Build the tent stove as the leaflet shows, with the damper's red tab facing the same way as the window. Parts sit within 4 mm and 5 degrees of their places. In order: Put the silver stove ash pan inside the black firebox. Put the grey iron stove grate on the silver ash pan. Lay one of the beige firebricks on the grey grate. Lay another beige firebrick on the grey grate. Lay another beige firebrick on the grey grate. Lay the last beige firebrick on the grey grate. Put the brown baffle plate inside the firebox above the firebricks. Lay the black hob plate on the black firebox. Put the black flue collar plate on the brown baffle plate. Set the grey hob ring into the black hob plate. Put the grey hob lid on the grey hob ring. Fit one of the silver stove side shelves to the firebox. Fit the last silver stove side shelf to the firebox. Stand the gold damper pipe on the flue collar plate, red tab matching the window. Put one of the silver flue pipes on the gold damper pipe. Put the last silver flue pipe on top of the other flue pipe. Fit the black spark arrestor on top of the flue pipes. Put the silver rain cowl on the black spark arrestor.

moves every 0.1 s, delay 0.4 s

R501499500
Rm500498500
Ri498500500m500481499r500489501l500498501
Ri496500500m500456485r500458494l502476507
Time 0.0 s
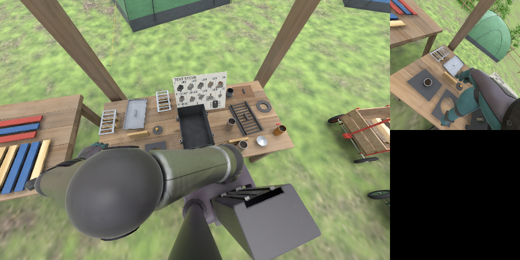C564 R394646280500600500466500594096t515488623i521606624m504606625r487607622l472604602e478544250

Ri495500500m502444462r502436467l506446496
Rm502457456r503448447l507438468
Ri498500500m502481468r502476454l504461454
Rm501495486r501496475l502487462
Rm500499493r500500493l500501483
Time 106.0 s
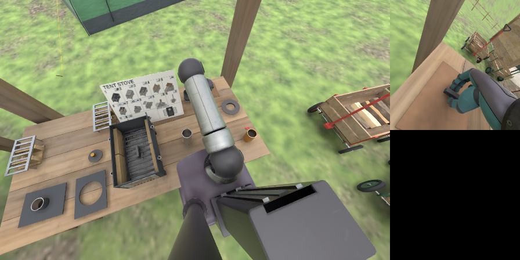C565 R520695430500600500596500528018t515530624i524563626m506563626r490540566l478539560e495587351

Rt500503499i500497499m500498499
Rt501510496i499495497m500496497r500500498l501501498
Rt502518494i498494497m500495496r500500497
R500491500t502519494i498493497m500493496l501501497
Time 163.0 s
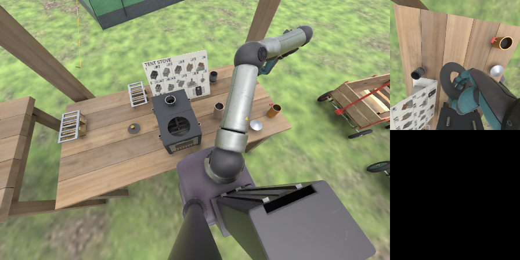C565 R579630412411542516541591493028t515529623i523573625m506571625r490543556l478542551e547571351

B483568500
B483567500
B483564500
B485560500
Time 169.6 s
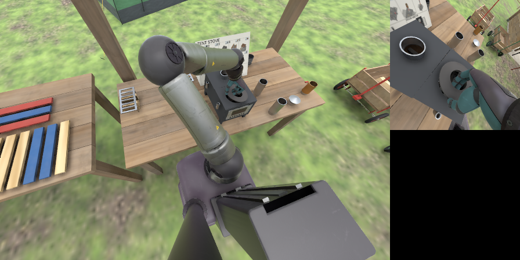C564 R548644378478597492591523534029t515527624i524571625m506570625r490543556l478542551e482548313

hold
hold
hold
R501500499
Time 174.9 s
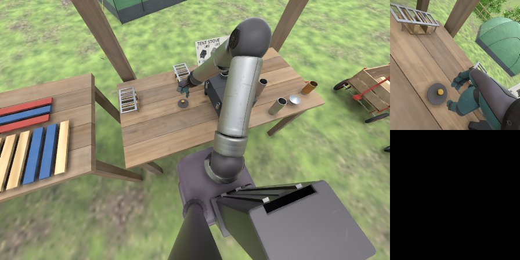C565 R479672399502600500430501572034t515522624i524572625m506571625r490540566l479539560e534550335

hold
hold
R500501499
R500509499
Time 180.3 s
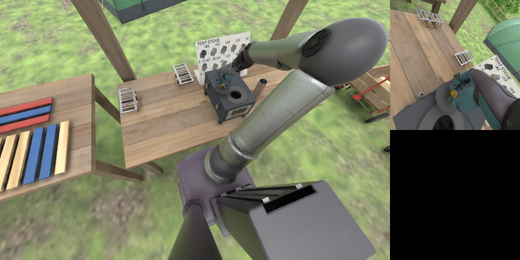C565 R540637386509599492424512564013t515532624i524560625m505559625r490543556l478542551e559536301

R509500497
R502499498
hold
hold
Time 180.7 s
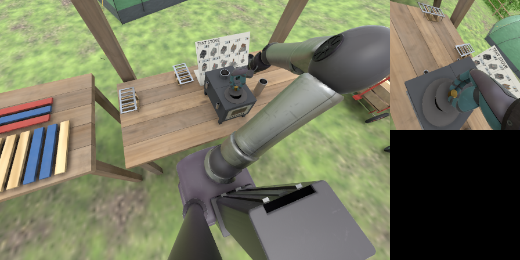C564 R557638382512599490425515564013t515532624i524560625m505559625r490543556l478542551e563537298

hold
hold
R499498499
R498498499
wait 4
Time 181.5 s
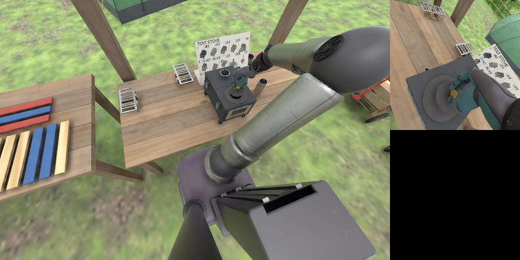C564 R558638382512599490425516564013t515532624i524560625m505559625r490543556l478542551e563537298

R500504499501499500500
R501510499502499501500
R501512499
R501510499
R499506499502500501500t500525490m500486493
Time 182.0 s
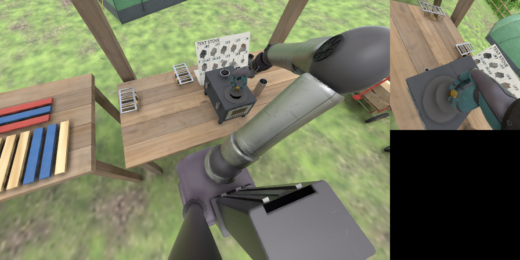C564 R558638382512599490425516564013t515532624i524560625m505559625r490543556l478542551e563537298

R499503500503500502500
R500502499505500505500
R502502497506500507500
R503503496507500508500
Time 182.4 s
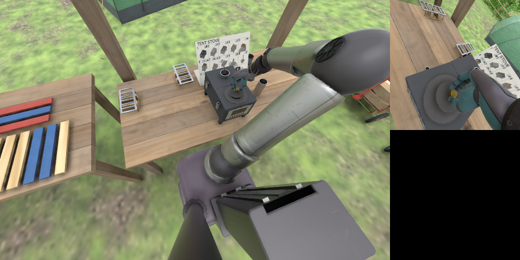C564 R558641382511599491424514563013t515532624i524560625m505559625r490543556l478542551e565538298

R503503496507500508500
hold
hold
R500499499501500501500
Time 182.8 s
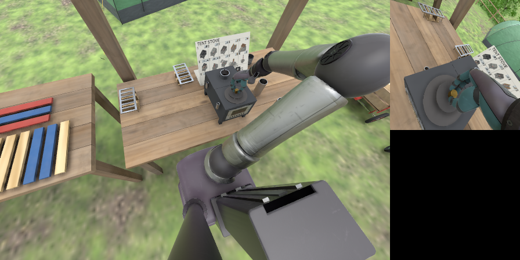C564 R558643382507600496423508564012t514532624i524560625m505559625r490543556l478542551e569539297

hold
hold
R500499498
R499500498t501519493i498490496m500489494
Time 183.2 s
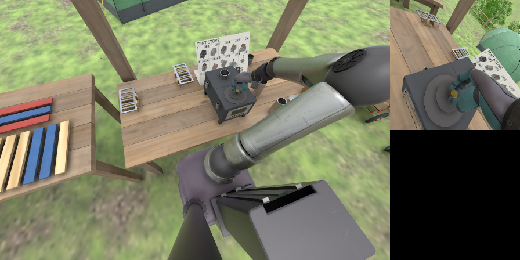C564 R558644382500600502423499564012t514532624i524560625m505559625r490543556l478542551e573541295

Rt500506498i499497499m501496498
Rt500499500i500501500m500501500
Rt500497500i500504500m500504500
R500499499t500496500i500505500m499505500
R500499499t500493500i500509500m500510500r500498504l501498504
Rt501495500i500507500m501508500l500499503
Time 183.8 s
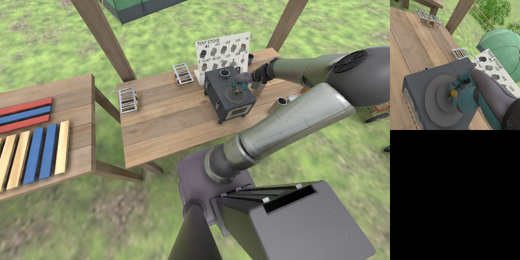C564 R558644381500600502423499564014t514531624i523560625m505559625r490543556l478542551e574542294

Rt501498500i500504500m502505500r500498507l501498506
Rr500500504l500499503
Rr500500503l500500503
Rr500500502l500500502
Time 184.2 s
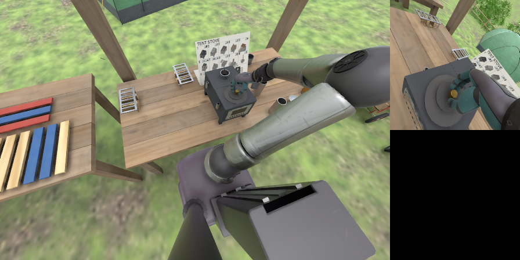C564 R558644381500600502423499564027t514525624i524567625m504567625r490542558l478541553e574542294

Rr500500502
R499497499r500500502l501499502
R498485499r500500502l501500501
R494473499t500493500i500507500m500507500l501500501
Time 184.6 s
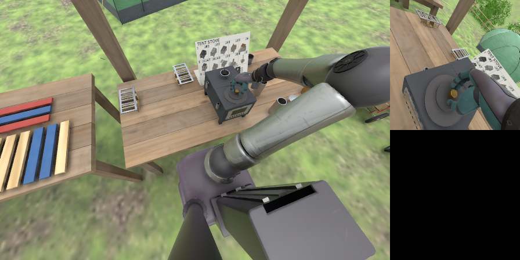C564 R559644381500600502423499564030t515524624i524569625m506570625r490541563l478540558e574542294

R476473501500502500500t500481500i500519500m500519500r500499501
R455481502500504500500t500473500i500527500m500526500
R437495503500506500500i500521500
R429505504500507500500m500511500
R427511503500507500500
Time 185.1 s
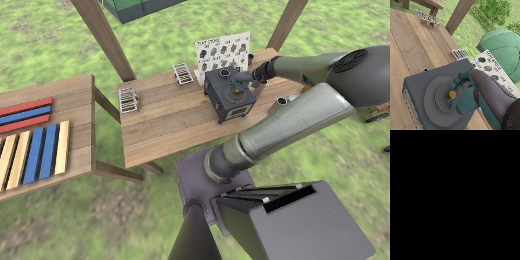C564 R558640381500600502423499564032t515523624i524570625m506571625r490541565l479539559e572540293

R426513503500507500500
R426513503500506500500
R425513503500506500500
R426513503500507501500
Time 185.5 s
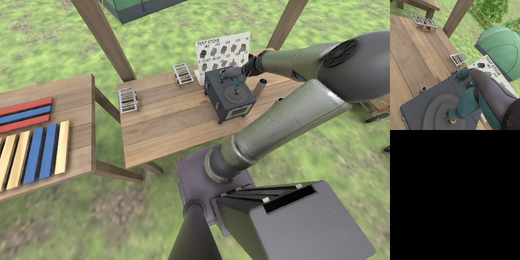C564 R542637382500600502427499568084t515498624i524597625m506596625r490540566l479539559e563535293

R426513504501507501500
R426514503501507500500
R426513503501506500500
R427512503501506500500
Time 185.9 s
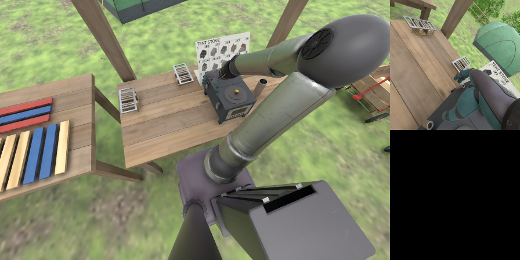C564 R518641383500600501432500573086t515496624i524597625m506597625r490540566l479539559e554533299

R429512503500506500500e440503518
R431512503500506500500e437505514
R432512503500506500500e434507510
R430512502501506501500
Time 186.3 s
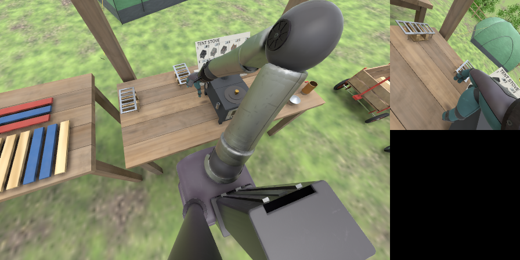C564 R491646384500600501439499579086t515496624i524597625m506597625r490540566l479539559e536533309

R428512502501506501500
R426512502501506500500
R425512503500507500500
R425512503500507500500
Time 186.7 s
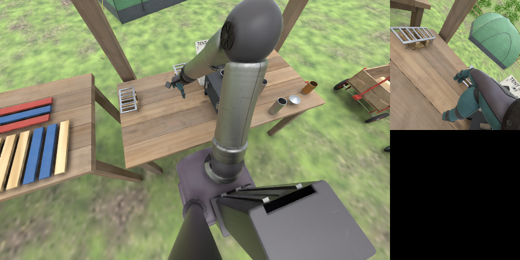C564 R472650385501600500444500583086t515496624i524597625m506597625r490540566l479539559e521534312

R425512503501506500500
R426513502501506500500
R426513502501506500500
R426513503501507500500
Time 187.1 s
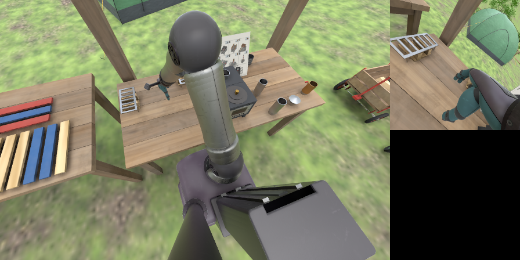C564 R449655386500600500450500586086t515496624i524597625m506597625r490540566l479539559e497539311

R426513503500507500500
R426513503500506501500
R427513503500506501500
R429513503501506501500
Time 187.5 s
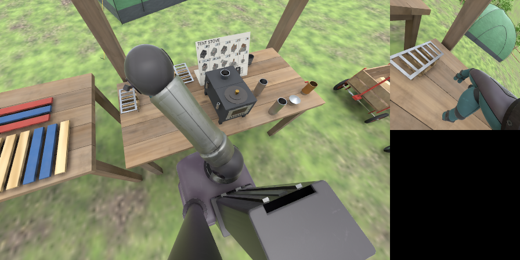C564 R425659387501600500456500590086t515496624i524597625m506597625r490540566l479539559e474550305

R432512503501506500500
R447510501501505500500
R468506500
hold
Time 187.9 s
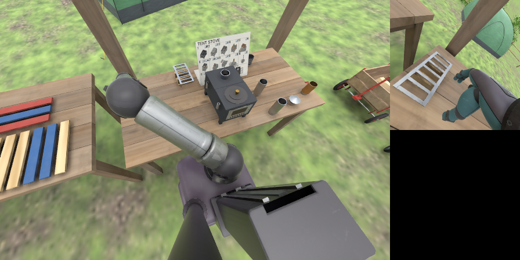C564 R398664389500600500464500593086t515496624i524597625m506597625r490540566l479539559e455572301

hold
R500498499500500501500
hold
hold
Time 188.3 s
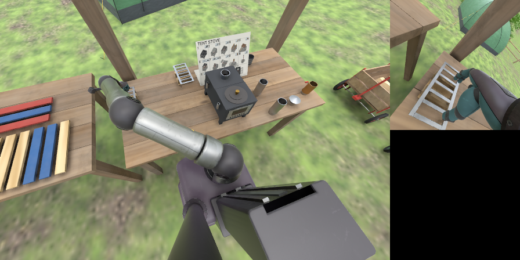C564 R382667389501600500469500595086t515496624i524597625m506597625r490540566l479539559e449585302

hold
R502498500
R503498500
hold
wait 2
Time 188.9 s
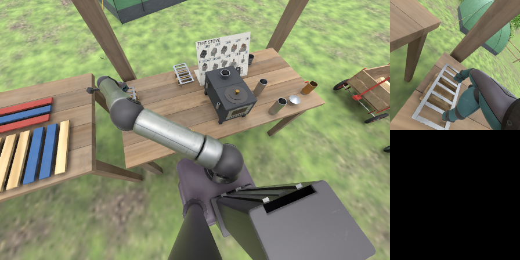C564 R381667389500600500469500595086t515496624i524597625m506597625r490540566l479539559e449585302

R501500499
R501508499
R502518499
R502527499
R502532499
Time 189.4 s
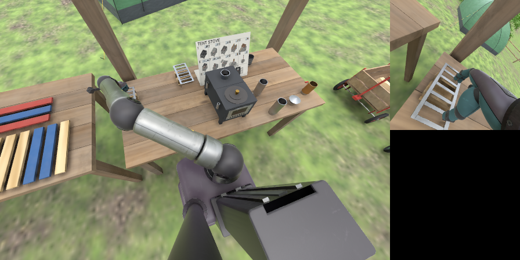C564 R382667389500600500469500595086t515496624i524597625m506597625r490540566l479539559e449584302

R501532499
R501528499
R501523499
R502517499
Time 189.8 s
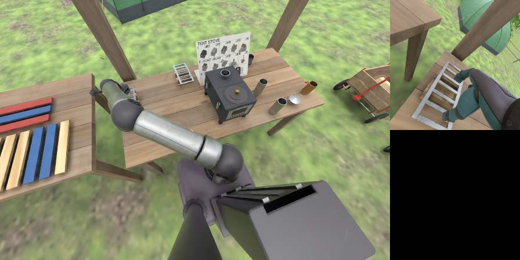C564 R382673389500600500469500595086t515496624i524597625m506597625r490540566l479539559e449587302

R501510499
hold
R501501500
hold
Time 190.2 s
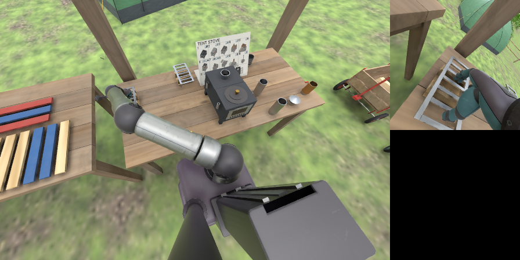C564 R382683389500600500469500595086t515496624i524597625m506597625r490540566l479539559e447593303

hold
hold
R501499499t500507500i500494500m500495500
hold
Rt500506500i500494500
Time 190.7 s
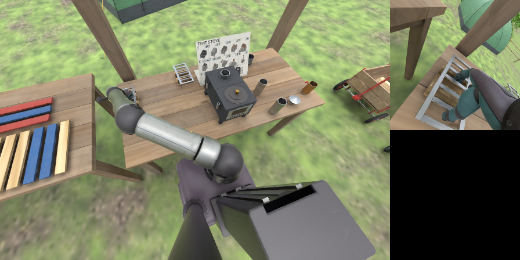C564 R382685389500600500469500595086t515496624i524597625m506597625r490540566l479539559e447595303

Rt500501500i500499500m500495500
Rt500510501i500495501m500496500r500500499
Rt501520501i499491501m500493500r500500497l500500498
Rt501528499i499487501m500490499
Rm500489499r500500497l501500497
R502492500t501525499r500500497
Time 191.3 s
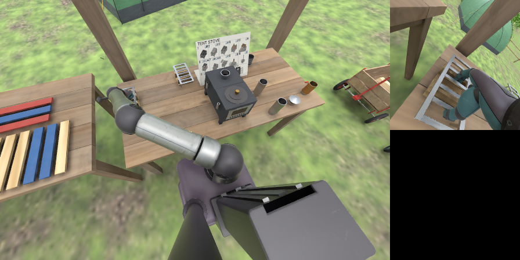C564 R382685389500600500469500595078t515500624i524593625m506592626r490540566l479539559e447595303

R504479499r500500497l501501498
R515467498i499486500r500500497l500500498
R533461496500499500500
R551463495r500501497l500500498
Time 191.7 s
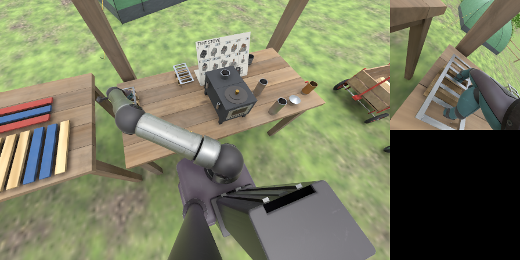C564 R382685389500600500469500595075t515503624i524592626m506593626r490540563l479539557e447595303

R563469493
R568474492
R570477492r500501498l500501498
R570477492
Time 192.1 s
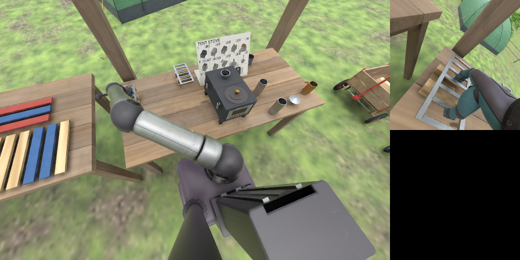C564 R388676388500600500469500595075t515503625i524592625m507592626r490540560l479539555e449586302

R571477492
R570477492500499500500r499501499l500501499
R571478492
R570477492
